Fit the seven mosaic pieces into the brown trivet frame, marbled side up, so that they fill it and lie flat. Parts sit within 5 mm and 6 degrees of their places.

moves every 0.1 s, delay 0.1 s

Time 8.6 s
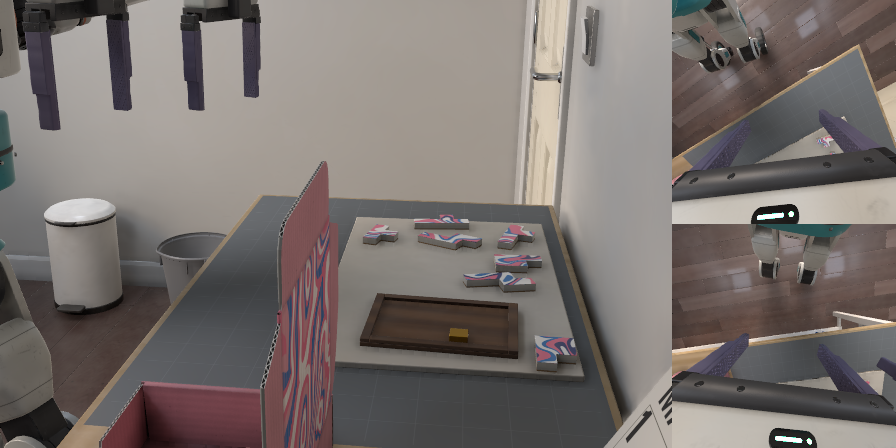C518 R419555523500600500542500591128e379498461 L456562585499600499552501585128e432514654

hold
hold
B500500498
B500500488
B500500472
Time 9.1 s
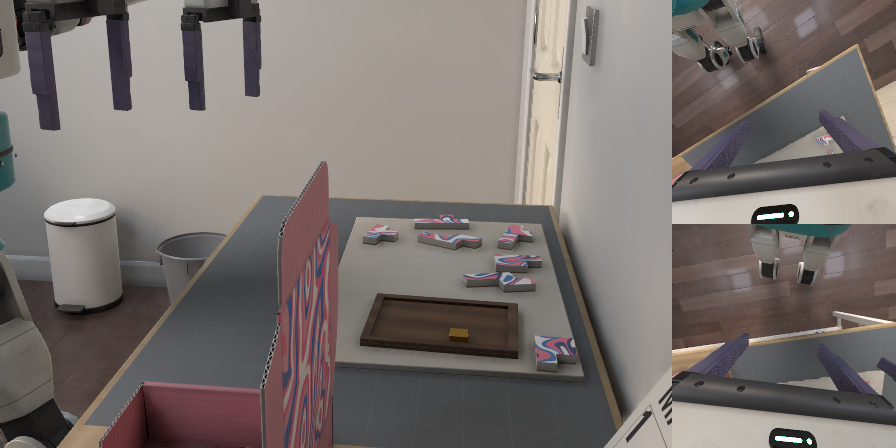C518 R419555523500600500543500590128e379498460 L456562585500600500552500585128e432514653

L500500498 B500500456
R500500498 B500500444
B500500437
R499500500 B500500436
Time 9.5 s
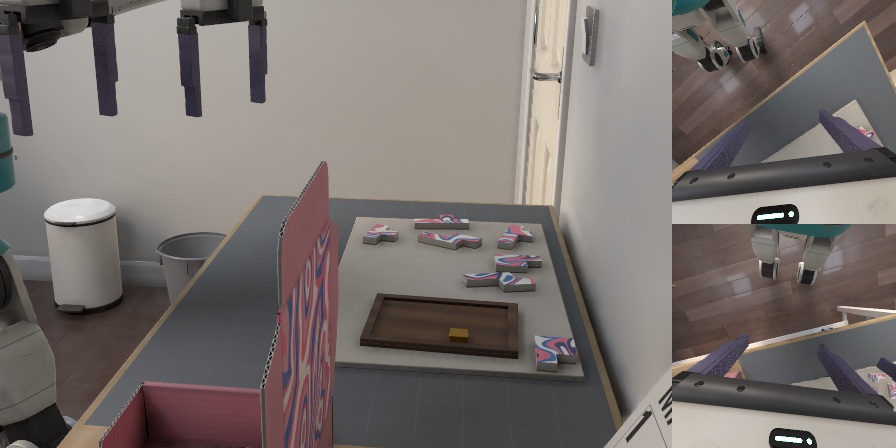C518 R414555512500600500553500584128e366498456 L458562569500600500562500578128e443514640

B500500441
B500500450
B500500464
B500500481
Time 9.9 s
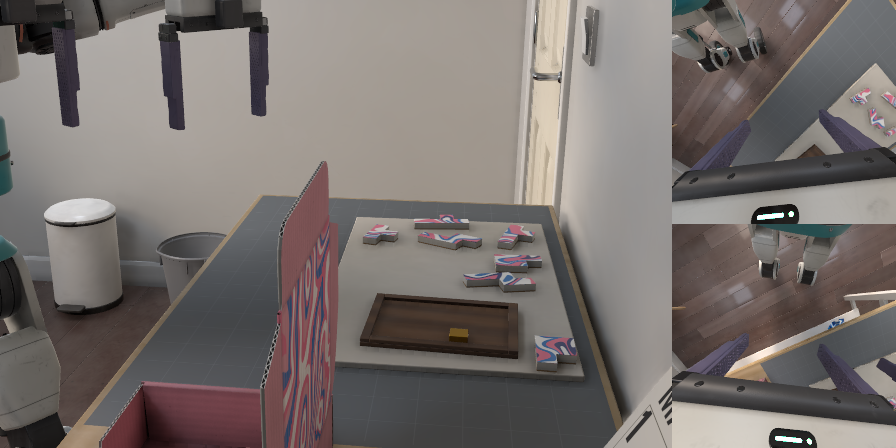C518 R404555498500600500568500573128e346498451 L458562546500600500575500566128e456513619

R501500501 B503500495
L500500502 B511500502
L501500501 B522500504
B534500505
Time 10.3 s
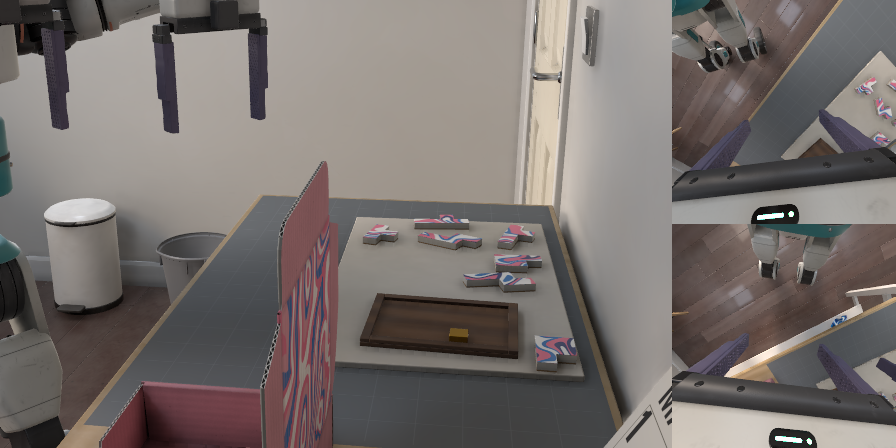C518 R403555495500600500570500571128e344498450 L459561542500600500577500563128e459514614

B544500507
B552500508
B558501509
B562501509
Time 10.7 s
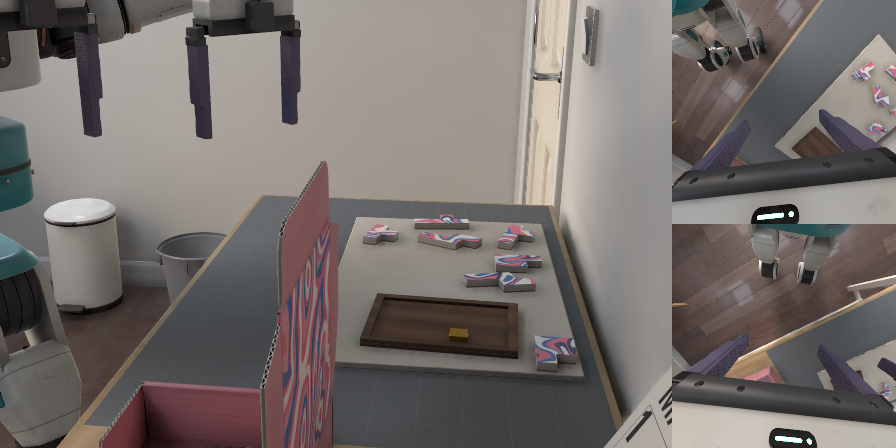C518 R415555486500600500569500572128e360498437 L470561533500600500576500565128e471514604

B564501510
B564500510
B561500509
B555500508
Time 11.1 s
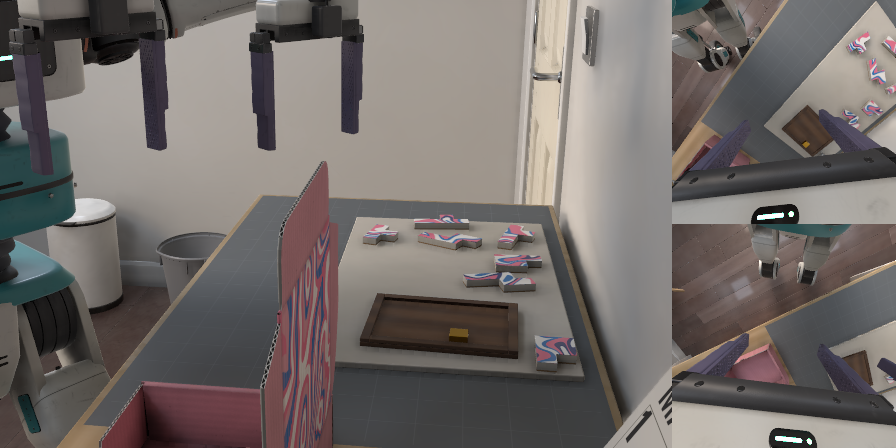C518 R438555469500600500567500574128e384498418 L491561518500600500574500567128e490514588

B548501507
B539501506
B529500505
B519500503
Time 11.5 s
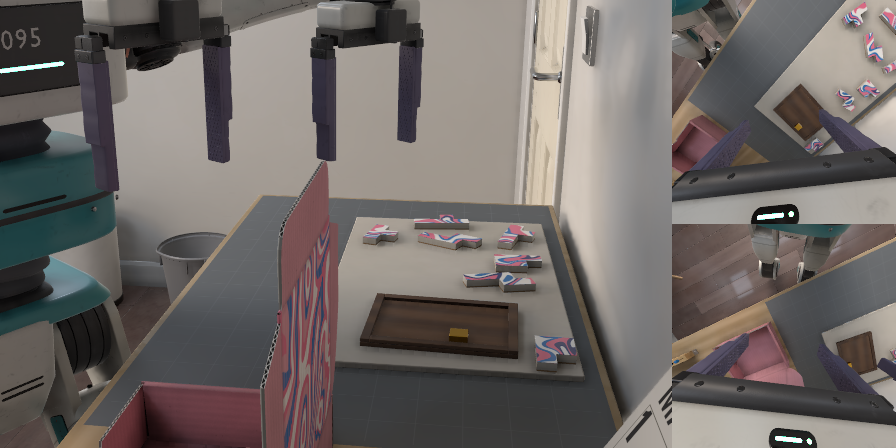C518 R457555455500600500565500576128e403498404 L509562505500600500573500569128e506514577

hold
hold
hold
hold
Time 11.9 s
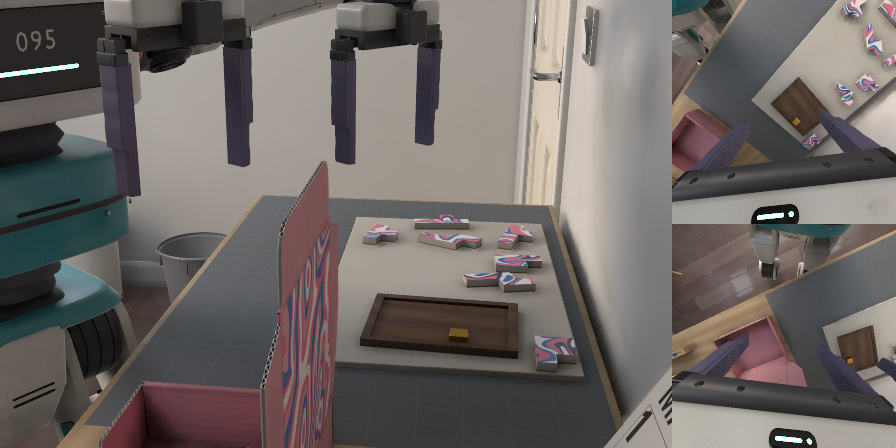C518 R463555451500600500564500576128e407498401 L514562502500600500572500569128e509514574

hold
hold
hold
L501502503500497500460
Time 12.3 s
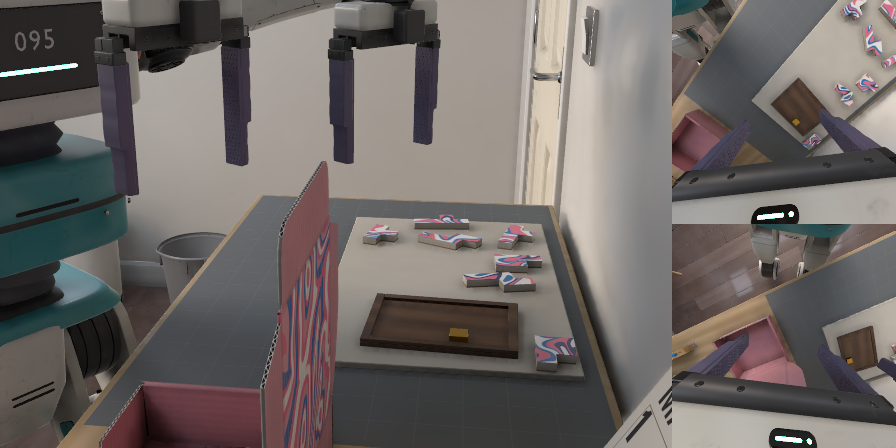C518 R463555451500600500564500576128e407498402 L514562502500600500572500569128e509514574

L503505507500492500460
L507512517500480500460
L512518527500468500460
L515523534500459500460
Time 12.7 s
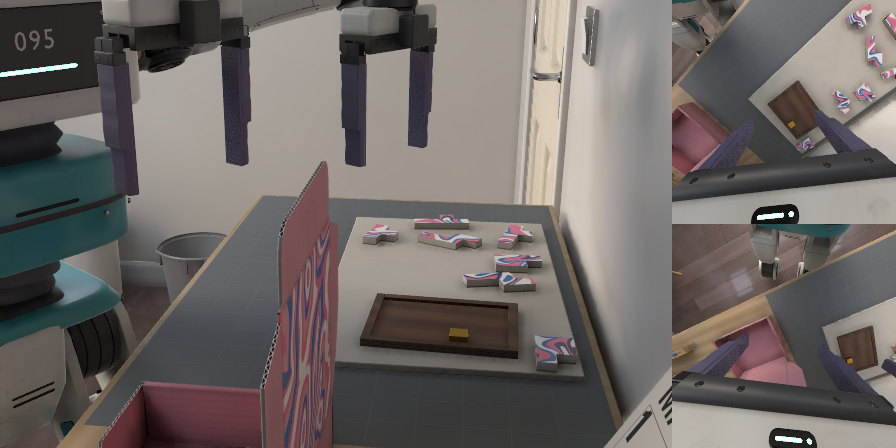C518 R463555451500600500564500576128e407498401 L516564506500600500560500580103e508516578

L516526538500453500469
L517527540500451500500
L518527541500451500500
L518527541501452500500
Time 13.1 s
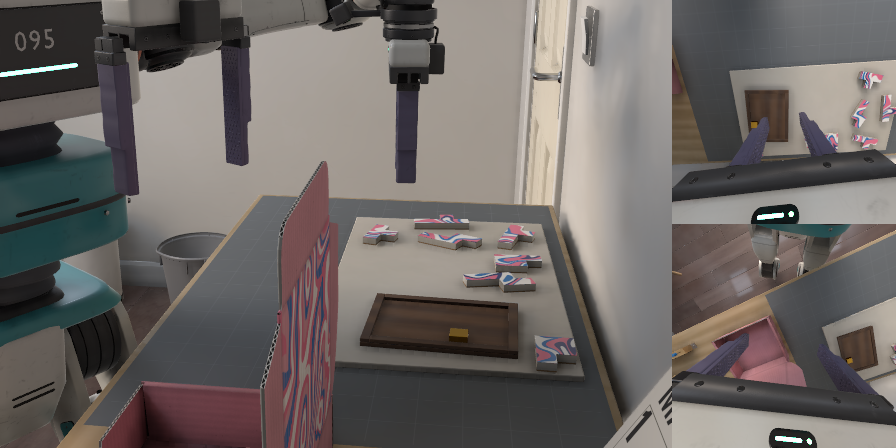C518 R463555451500600500564500576128e407498401 L523575522500600499496500600057e501524592

L518527540501452500500
L518528540500451500500
L517528541500451500500
L517527540501451499500
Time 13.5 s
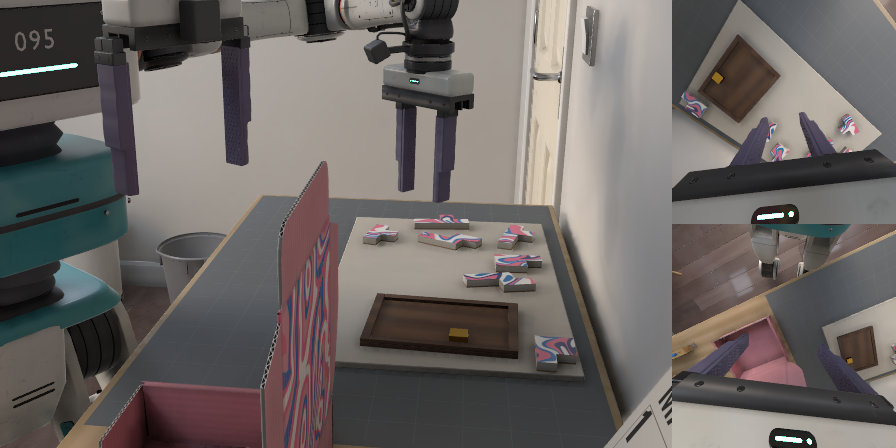C518 R463555451500600500564500576128e407498401 L530586538499600500435500576057e491529603

L518526540501451499500e483508512
L518527540500451500500e485508510
L518527540500452500500e487506508
L517527540501452499500
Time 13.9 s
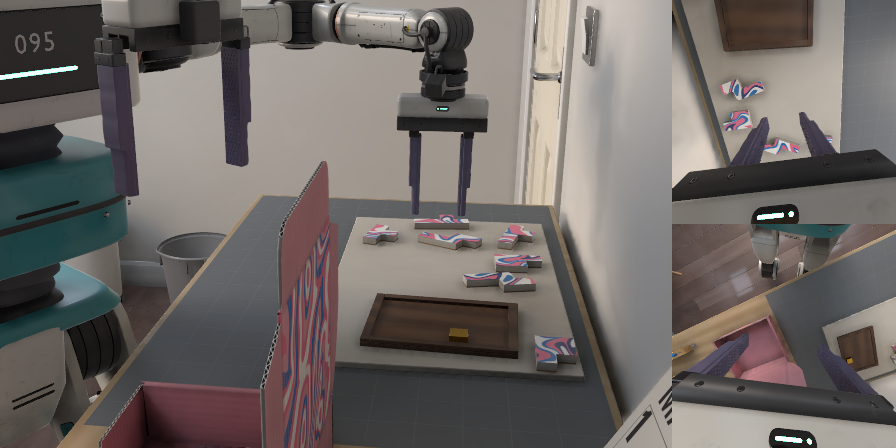C518 R463555451500600500564500576128e407499402 L539600558499600500400499501057e484533609

L517527539501452499500
L516524536501456499500
L513519531500463499500
L508512520500476499500
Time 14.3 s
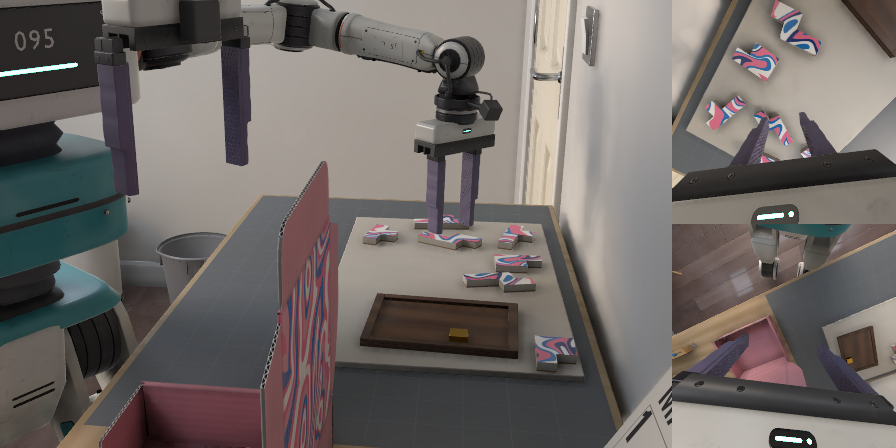C518 R463555451500600500564500576128e407498401 L546612575499600500424500435057e481533611

L504507510500488499500
L502503503
L501501501
L501500500501500500500
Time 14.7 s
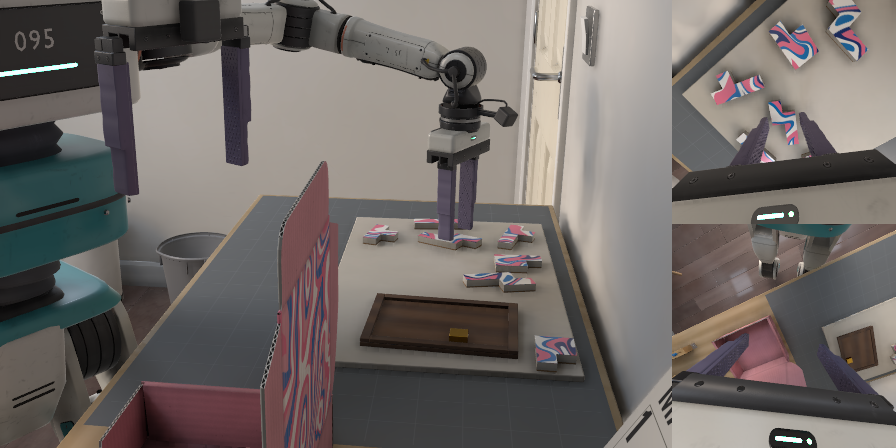C518 R463555451500600500564500576128e407498401 L549615581500600500442500418057e481533611

hold
hold
hold
hold
L499502500
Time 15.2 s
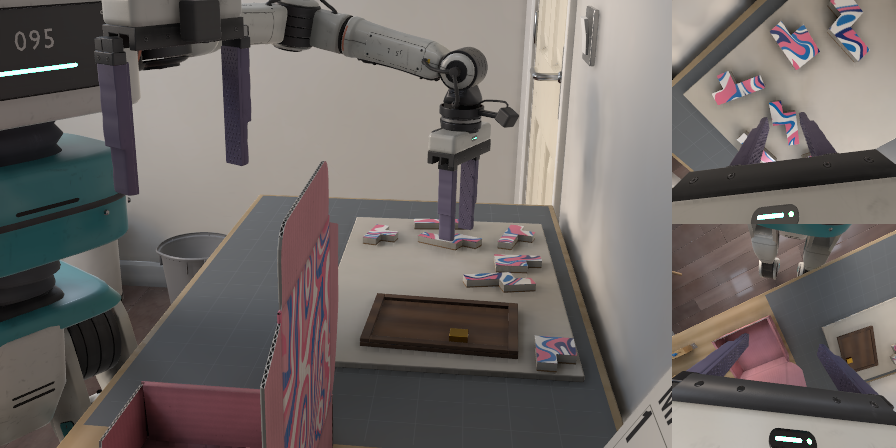C518 R463555451500600500564500576128e407498401 L549616581500600500442500418057e482533611

L499504500
L499506501
L500507500
L500506500
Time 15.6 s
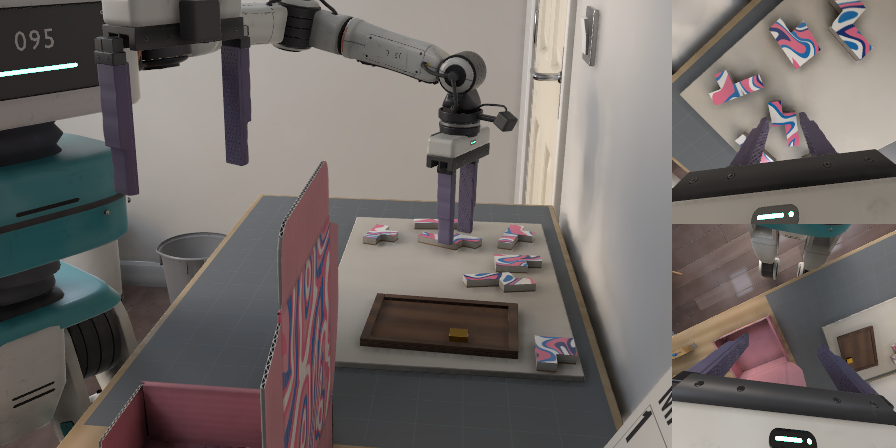C518 R463555451500600500564500576128e407498401 L548618582500600500442500418057e482533611

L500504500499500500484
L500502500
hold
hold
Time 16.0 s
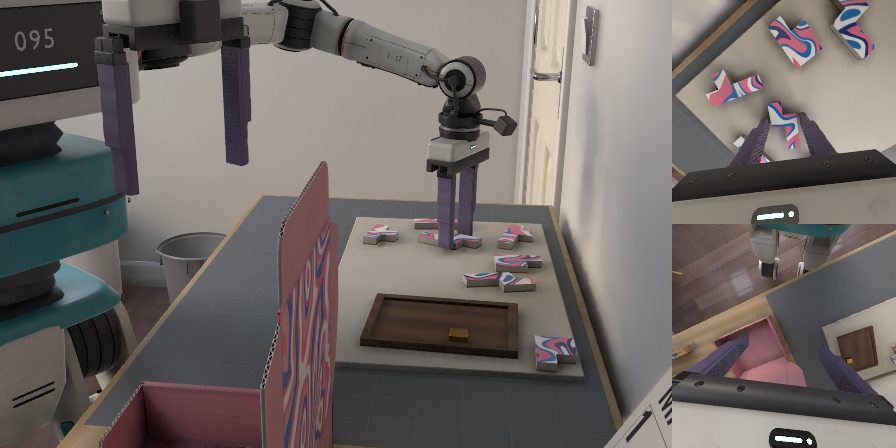C518 R463555451500600500564500576128e407498401 L549619581500600499442500418057e482533611

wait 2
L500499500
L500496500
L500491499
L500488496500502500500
